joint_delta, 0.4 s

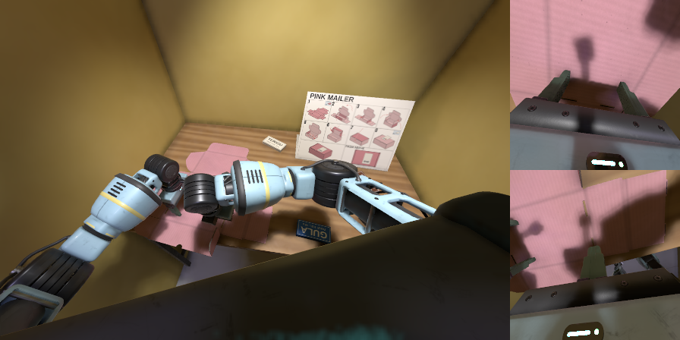R joints 79 6 -85 97 50 -100 114, 410 28 83, 20 -10 -98, -46 -89 0, 0. L joints 64 21 -53 76 46 -94 -78, 533 171 15, 0 1 -100, -89 46 0, 85. Torso joints 471. Base. Camera 143 -19 607, 63 -16 -76, -24 -97 0

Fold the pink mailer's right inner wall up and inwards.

R474672506657509519489500 L495499498495497509500501 T499 B500500500
